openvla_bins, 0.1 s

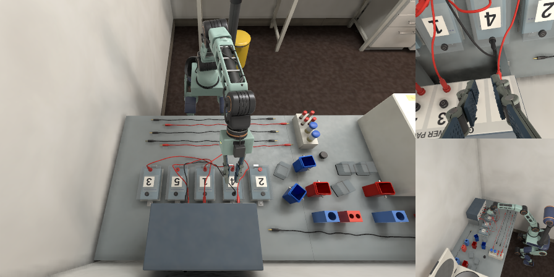R 87 138 668, -1 84 54, 99 -6 11, 24. Base. Camera 889, 0 -44 -90

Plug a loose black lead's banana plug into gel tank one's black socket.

112 119 138 139 112 121 44 128 128 128
